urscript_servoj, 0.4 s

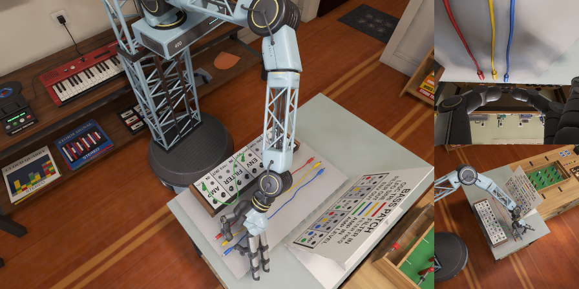R joints -4 78 -40 76 -3 28 5, 774 -437 855, -6 -64 -77, 99 -13 3, 19, tips 0 -22 158, 30 125 157, 0 20 160, -30 125 157. Torso joints 658. Base. Camera 941 -617 1787, -42 39 -82, 74 67 -6
servoj([-0.0639, 1.3679, -0.6919, 1.3300, -0.0458, 0.4953, 0.0821])
rq_move(224)
set_thumb([0.000, -0.022, 0.158])
set_index([0.030, 0.125, 0.157])
set_middle([0.000, 0.020, 0.160])
set_ring([-0.030, 0.125, 0.157])
set_torso([0.658])
set_base([0.000, 0.000, 0.0000])

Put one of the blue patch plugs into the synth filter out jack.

servoj([-0.0891, 1.3893, -0.6892, 1.3244, -0.0409, 0.4944, 0.1051])
set_base([0.000, 0.000, -0.0001])
